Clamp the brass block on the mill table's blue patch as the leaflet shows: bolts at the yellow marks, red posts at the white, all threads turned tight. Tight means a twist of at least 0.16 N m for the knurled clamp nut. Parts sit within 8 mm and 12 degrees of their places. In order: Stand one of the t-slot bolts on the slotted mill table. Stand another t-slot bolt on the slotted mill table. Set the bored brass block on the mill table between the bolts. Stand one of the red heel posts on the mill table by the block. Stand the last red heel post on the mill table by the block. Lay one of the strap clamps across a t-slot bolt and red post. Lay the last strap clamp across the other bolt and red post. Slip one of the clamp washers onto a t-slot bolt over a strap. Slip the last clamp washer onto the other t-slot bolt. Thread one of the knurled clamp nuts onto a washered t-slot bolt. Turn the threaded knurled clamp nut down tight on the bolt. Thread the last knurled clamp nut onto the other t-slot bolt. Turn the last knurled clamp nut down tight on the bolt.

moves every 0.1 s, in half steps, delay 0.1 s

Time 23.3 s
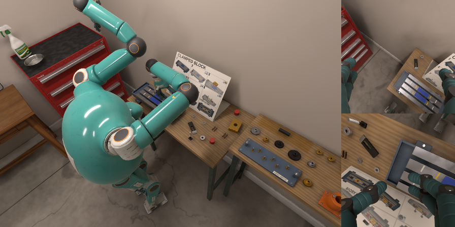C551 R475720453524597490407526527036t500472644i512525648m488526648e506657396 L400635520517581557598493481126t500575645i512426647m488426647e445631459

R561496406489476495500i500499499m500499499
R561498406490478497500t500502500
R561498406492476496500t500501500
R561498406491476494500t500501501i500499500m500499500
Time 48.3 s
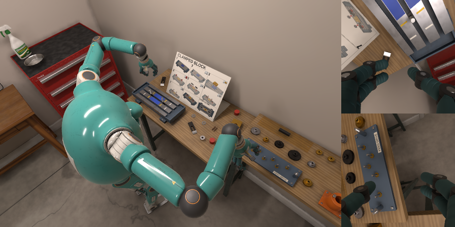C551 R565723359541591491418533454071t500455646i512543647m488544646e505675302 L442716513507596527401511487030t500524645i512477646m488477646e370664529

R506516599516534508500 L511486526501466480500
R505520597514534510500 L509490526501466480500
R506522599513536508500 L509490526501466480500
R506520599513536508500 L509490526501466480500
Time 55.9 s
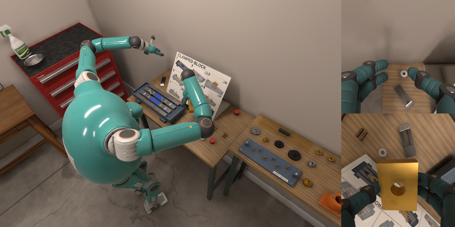C551 R503729451509600501401509489050t500467645i512534647m488534647e515682379 L458708554553572545566500424030t500524645i512477646m488477646e352668527

R403476557501476502500e470488572
R407476559500478500500e464484574
R408478560500478500500e462466574
R408476560500476500500e456460573
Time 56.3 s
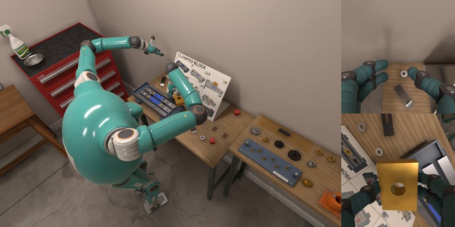C551 R482725463508600502404508472050t500467645i512534647m488534647e507677394 L458708554553572545566500425030t500524645i512477646m488477646e352667527

R405478560500474500500e449472573
R405478560503474500500e442482570
R408478558502472499500e439482566
R412484555502470499500e435482561
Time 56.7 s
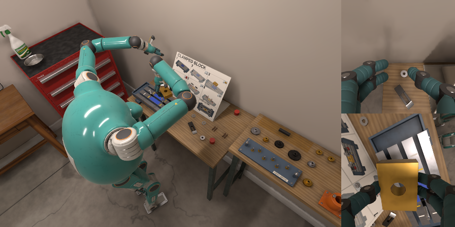C551 R462721476508600504412509454050t500467645i512534647m488534647e495672410 L458708554553572546566500425030t500524645i512477646m488477646e352667527

R423514547502468499500e443500548
R441544537502468499500e455518534
R463574521502472499500e473538517
R483584510502478499500e486544505
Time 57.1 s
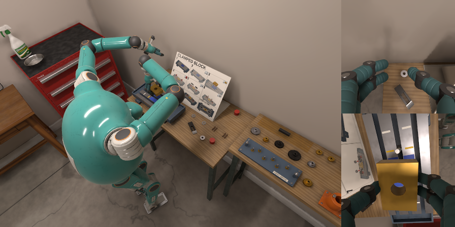C551 R449731485507600506425510435050t500467645i512534647m488534647e484676418 L457708554552572545566500424030t500524645i512477646m488477646e352668527

R495564503502484499500e493532497
R500540500e498520497
R500514500500496500500e500508497
Re502502499
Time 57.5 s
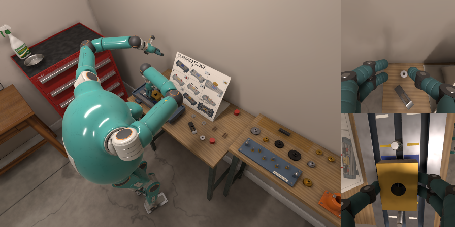C551 R448742485507599507430510429050t500467645i512534647m488534647e483682418 L457708554553572545566500424030t500524645i512477646m488477646e352668527

hold
hold
hold
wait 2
R500502497501500502500
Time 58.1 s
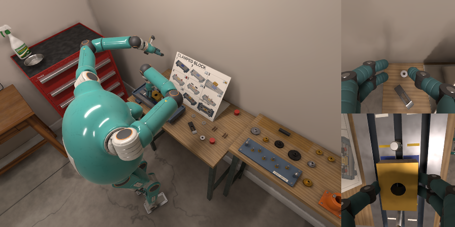C551 R448742485507599507430510429050t500467645i512534647m488534647e483682418 L457708554553572545566500424030t500524645i512477646m488477646e352668527

R500508497501500504500
R502512499
R500512500500500503500t500526492i500478494m500476494
R500506500t500509498i500492499m500492499
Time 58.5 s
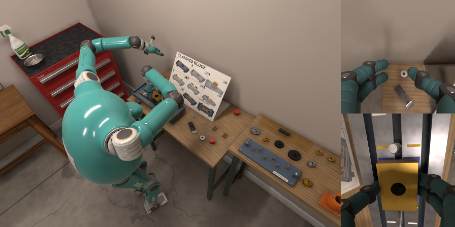C551 R448745485505600507430508429050t500467645i512534647m488534647e484684417 L458708554553572545566500424030t500524645i512477646m488477646e352668527

Rt500499500i500501500m500501500
R499500498t500498500i500502500m500502500
Rt500498500i500503500m500503500
Rt500497500i500504500m500504500
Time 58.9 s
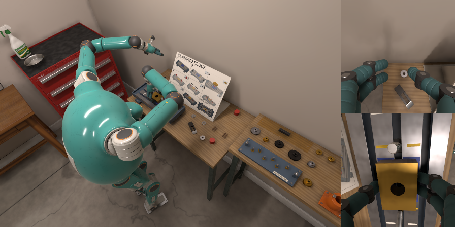C551 R448745485504600507430508429056t500464645i512536647m488536647e484684417 L457708554553572545566500424030t500524645i512477646m488477646e352668527

Rt500493500i500506500m500506500
Rt500493500
hold
Rt500499501
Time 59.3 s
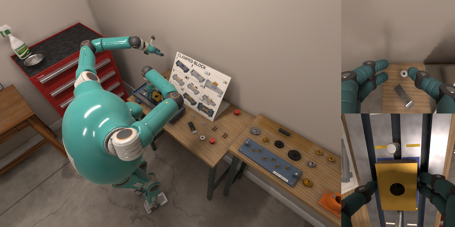C551 R448745485504600507430508429068t500457645i512542647m488542647e484684417 L457708554553572545566500424030t500524645i512477646m488477646e352668527

hold
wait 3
R500482500
R500462500500502500500t500504500i500496500m500496500
R502452499503514500500t500511500i500489500m500489500
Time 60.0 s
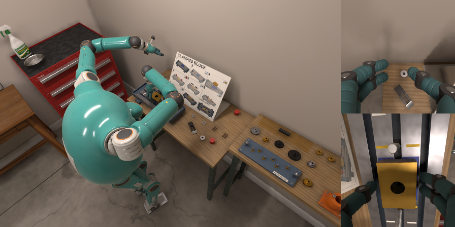C551 R448741485505600507430508429066t500458646i512542647m488541647e484682417 L457708554553572545566500424030t500524645i512477646m488477646e352668527

R505454497506526501500t500509498i500493499m500493499
R511456495506534501500t500502500i500498500m500498500
R516462491507536503500t500504499i500497499m500497499
R520468486507538503500t500517496i500487498m500487498
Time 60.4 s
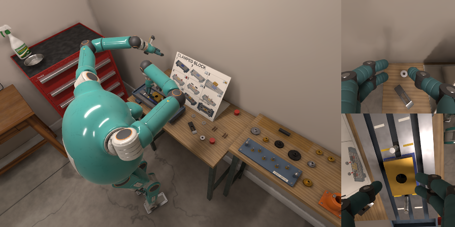C551 R450732484506599510416510447052t500466645i512535646m488535646e488678415 L457708554553572545566500424030t500524645i512477646m488477646e352668527

R524474485508538501500t500502500i500497500m500497500
R526478484508538501500t500507499i500493500m500493500
R529480482508538504500t500493502i500504501m500504501
R533484481508538504500t500495501
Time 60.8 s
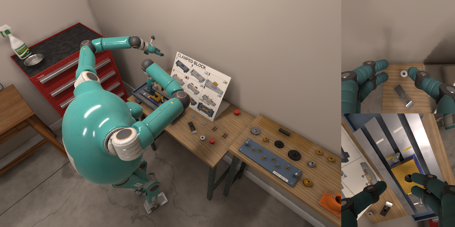C551 R456727480507599514404511474037t500474644i512527646m488527646e493678411 L457708554553572545566500424030t500524645i512477646m488477646e352668527

R535486480508538504500e531496471
R535490477508536504500
R537490476508536504500
R540492477509538506500
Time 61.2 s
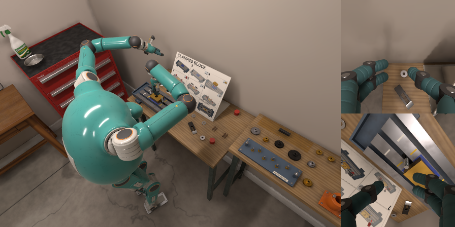C551 R464724476509598518400509502045t500468645i512531646m488531646e500678404 L457708554553572545566500424030t500524645i512477646m488477646e352668527

R540494477509538506500
R540496477509536506500
R540494477509536506500
R540494477507536507500
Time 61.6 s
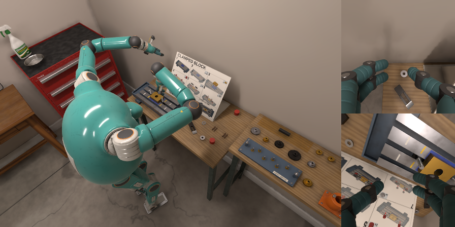C551 R473723471510597522405503530046t500468645i512531646m488531646e506681396 L457708554553572545566500424030t500524645i512477646m488477646e352668527

R540496477507536507500
R540496477510536507500
R540496477510536507500
R541496476510538507500
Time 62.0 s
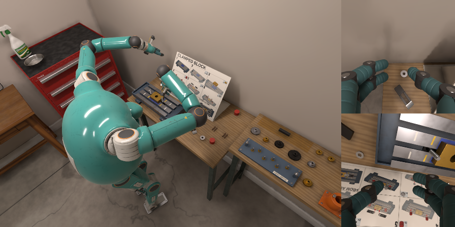C551 R481722466512596526416495555046t500468645i512531646m488531646e510683388 L457708554553572545566500424030t500524645i512477646m488477646e352668527

R540498477509536509500
R541498478509536509500
R541498478510536507500
R543496477511536509500
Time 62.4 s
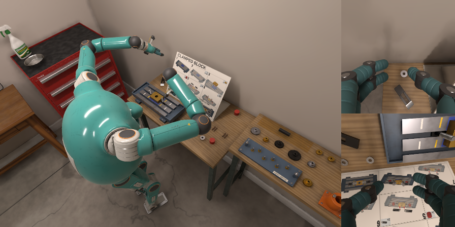C551 R490721461513595529435486575046t500468645i512531646m488531646e513686379 L457708554553572545566500424030t500524645i512477646m488477646e352668527

R540498477510536510500
R541498476510536510500
R540498477510534510500
R541498478511534509500
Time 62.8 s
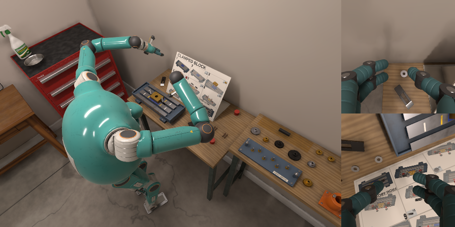C551 R499721456514593533458476588046t500468645i512531646m488531646e516689370 L457708554553572545566500424030t500524645i512477646m488477646e352668527

R541498478511536509500
R543500477511536512500
R541500478511534512500
R541500478511534512500
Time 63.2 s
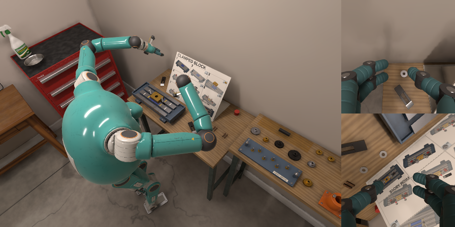C551 R508721451516592536485466593046t500468645i512531646m488531646e517692362 L457708554553572545566500424030t500524645i512477646m488477646e352668527

R543500477511534512500
R542500480512534514500
R543502482512536514500
R542504483512534514500
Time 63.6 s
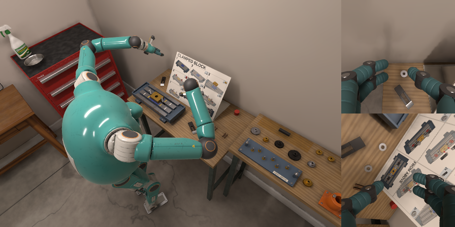C551 R517721447517590540513458590046t500468645i512531646m488531646e517695355 L457708554553572545566500424030t500524645i512477646m488477646e352668527

R543504484512534514500
R544502486512534514500
R544504486512534514500
R544506489512534514500
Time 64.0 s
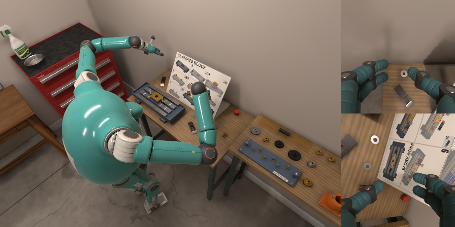C551 R527722443518588543539453579046t500468645i512531646m488531646e516697349 L457708554553572545566500424030t500524645i512477646m488477646e352668527

R545508490512534514500
R546508492513532515500
R545508495513532515500
R545512498513532515500
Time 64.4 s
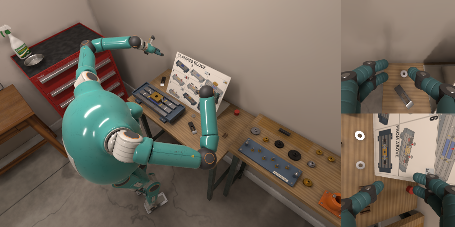C551 R536723442520586547562452562046t500468645i512531646m488531646e514700346 L457708554553572545566500424030t500524645i512477646m488477646e352668527

R546512499513532515500
R546512499513532515500
R547514504514532517500
R548518505514532517500
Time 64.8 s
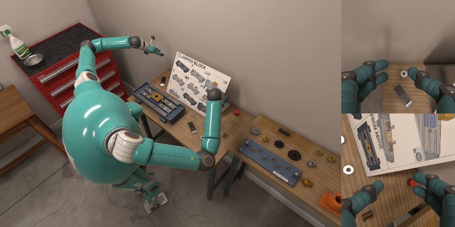C551 R546726442521584550580456540046t500468645i512531646m488531646e513704347 L457708554553572545566500424030t500524645i512477646m488477646e352668527

R549518510513532518500
R549518510513532518500
R548520513514532517500
R547522511514532517500
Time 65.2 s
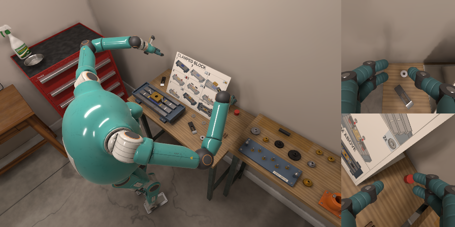C551 R557730444522582553592465515046t500468645i512531646m488531646e512706350 L457708554553572545566500424030t500524645i512477646m488477646e352668527

R545524512514530517500
R543524512514530517500
R541526510513530518500
R539528509514530520500
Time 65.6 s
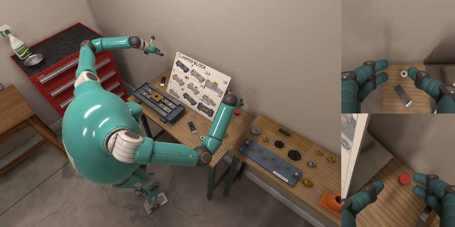C551 R566736447523579556597478491046t500468645i512531646m488531646e511708356 L457708554553572545566500424030t500524645i512477646m488477646e352668527

R536530509516530518500
R530536508516530518500
R523538505514528520500
R515534504510522515500
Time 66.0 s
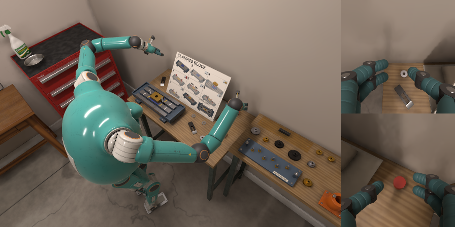C551 R573743448524576560595495468046t500468645i512531646m488531646e509711360 L457708554553572545566500424030t500524645i512477646m488477646e352668527

R507526503507514510500
R503514500503508505500
hold
hold
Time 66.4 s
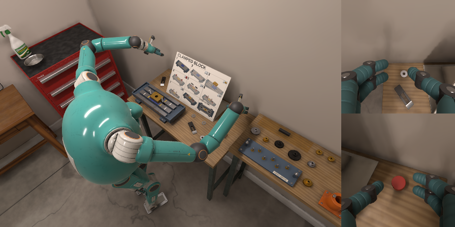C551 R574747449525576560592501461046t500468645i512531646m488531646e508712361 L457708554553572545566500424030t500524645i512477646m488477646e352668527

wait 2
R500520503
R500538507
R503552510
R506550513500500497500
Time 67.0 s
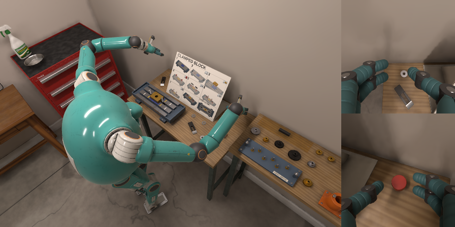C551 R574752450525576560592501461046t500468645i512531646m488531646e506714363 L457708554553572545566500424030t500524645i512477646m488477646e352668527

R504542512
R503528508
R501512504
hold
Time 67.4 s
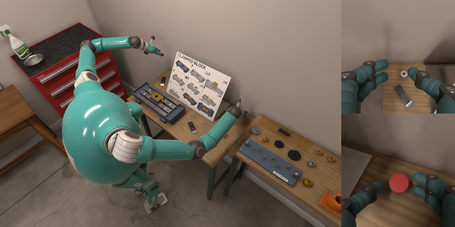C551 R575760452526575561592500461046t500468645i512531646m488531646e505715366 L457708554553572545566500424030t500524645i512477646m488477646e352668527

hold
Rt500504500i500496500m500496500
Rt500505500i500495500
R503500500m500495500
Rt500505500i500495500m500496500
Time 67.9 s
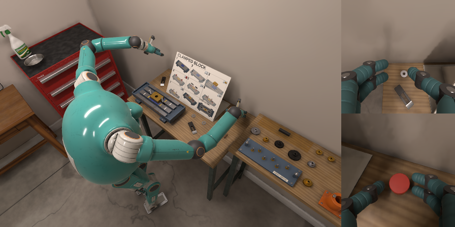C551 R575760452526575560592500461039t500472645i512528646m488528646e505715366 L457708554553572545566500424030t500524645i512477646m488477646e352668527

Rt500504500i500495500m500496500
Rt500504500m500496500
Rt500504500i500496500m500496500
Rt500504500i500495500m500496500
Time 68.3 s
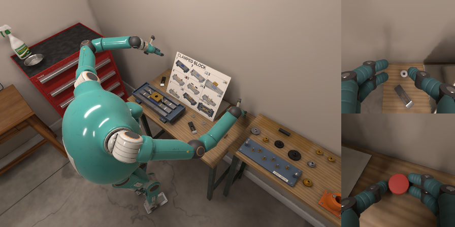C551 R575760452526575560592500461029t500477645i512523646m488523646e505715367 L457708554553572545566500424030t500524645i512477646m488477646e352668527

Rt500499500i500501500m500496500
Rt500502500i500498500m500499500
Rt500508497i500494498m500495498
Rt500515495i500489497m500492497
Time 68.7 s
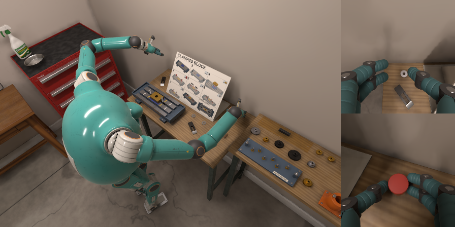C551 R575760452526575561592500461028t500477646i512522647m488521647e505715367 L457708554553572545566500424030t500524645i512477646m488477646e352668527

Rt500516494i500488496m500490497
Rm500490497
hold
Ri500488496
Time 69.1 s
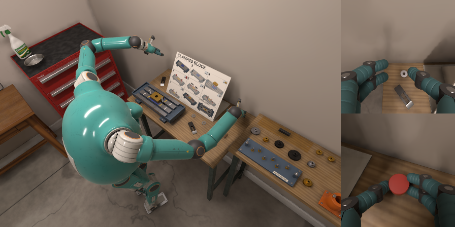C551 R575760452526575560592500461025t500479645i512521646m488521646e505715367 L457708554553572545566500424030t500524645i512477646m488477646e352668527

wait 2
R499484498500498500500
R495466496
R478444483500494500500e509496461
R456436470498488501500e508504438
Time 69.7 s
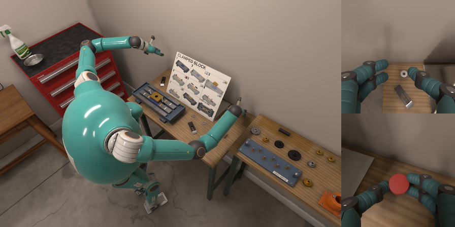C551 R573753451524575561593499463025t500479645i512521646m488520646e506714363 L458708554553572545566500424030t500524645i512477646m488477646e352667527

R438442453498486501500e500514424
R423458447500486503500e491522418
R416466447501486502500
R409474454500486503500
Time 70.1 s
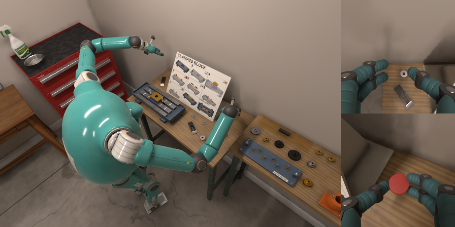C551 R558743440518576563596499473024t500479645i512521646m488520646e505718346 L457708554553572545565500424030t500524645i512477646m488477646e352667527

R402480472498486501500
R397482490500486500500
R397486510501488502500
R400488524501490502500
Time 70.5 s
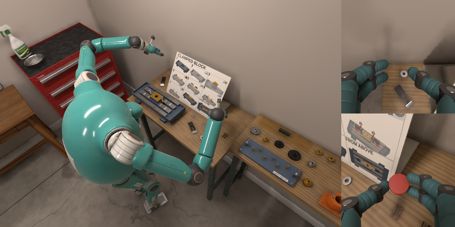C551 R536739437513576564598499482024t500479645i512521646m488520646e500722338 L457708554553572545566500424030t500524645i512477646m488477646e352668527

R401492536500490503500
R400492542498490501500
R404492541500492500500
R401492541501492502500
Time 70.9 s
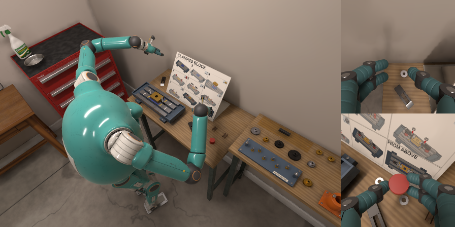C551 R515737446508576564599499488024t500479645i512521646m488520646e498726343 L457708554553572545566500424030t500524645i512477646m488477646e352668527

R403492539501492502500
R401490541500492500500
R403492539500494500500
R401492541501494502500
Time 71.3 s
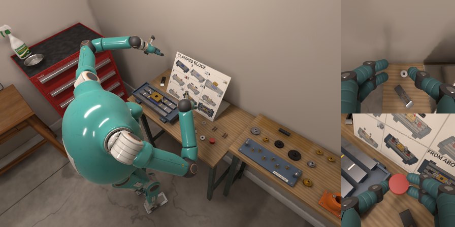C551 R494736454505576565600500493024t500479645i512521646m488520646e494730353 L457708554553572545566500424030t500524645i512477646m488477646e352668527

R401496541503492500500e479512554
R403500539502492499500e479510554
R412512535500492500500
R424522532500492500500
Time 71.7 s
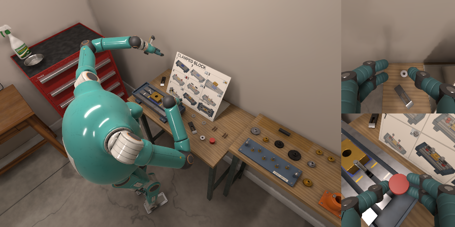C551 R474736463501576565600500498024t500479645i512521646m488520646e489733365 L457708554553572545566500424030t500524645i512477646m488477646e352668527

R451526520
R477526509501496502500
R494516502501498502500
hold
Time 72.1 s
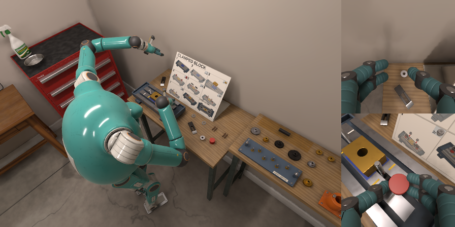C551 R467741466499575566600500501024t500479645i512521646m488520646e485735366 L457708554553572545566500424030t500524645i512477646m488477646e352668527

hold
hold
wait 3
R500508497
R502516496497500500500
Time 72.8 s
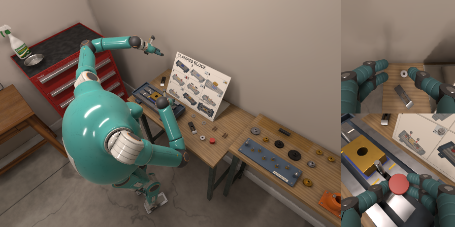C551 R467742465499575566600500501024t500479645i512521646m488520646e485736366 L457708554553572545566500424030t500524645i512477646m488477646e352668527

R500518497
R500516500t500511496i500491497m500492498
Rt500504499i500497499m500497499
Rt500499500i500501500m500501500
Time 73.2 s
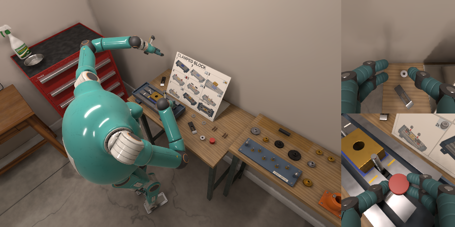C551 R467745465499576565600500501025t500479645i512522646m488521646e484736365 L457708554553572545566500424030t500524645i512477646m488477646e352668527

Rt500498500i500502500m500502500
Rt500497500i500503500m500504500
Rt500496500i500504500m500505500
Rt500494500i500505500m500508501
Rm500509501
